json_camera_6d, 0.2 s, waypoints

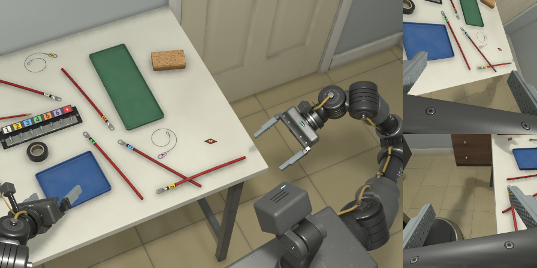R 184 43 1681, -79 61 3, -58 -76 29, 101. L -348 145 1510, 24 -35 90, 93 -19 -32, 110. Base. Camera 2458, 6 -55 -83
{"right": {"position": [0.184, 0.043, 1.681], "rotation": [-0.195, -0.212, -0.957, -0.578, -0.764, 0.287], "gripper": 0.101}, "left": {"position": [-0.348, 0.145, 1.510], "rotation": [-0.286, -0.917, -0.278, 0.927, -0.192, -0.323], "gripper": 0.110}, "base": [0.000, 0.000, 0.000]}

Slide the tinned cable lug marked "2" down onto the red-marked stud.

{"right": {"position": [0.144, 0.046, 1.688], "rotation": [-0.261, -0.186, -0.947, -0.574, -0.759, 0.307], "gripper": 0.093}, "left": {"position": [-0.349, 0.145, 1.510], "rotation": [-0.287, -0.917, -0.277, 0.926, -0.192, -0.324], "gripper": 0.110}, "base": [0.000, 0.000, 0.000]}
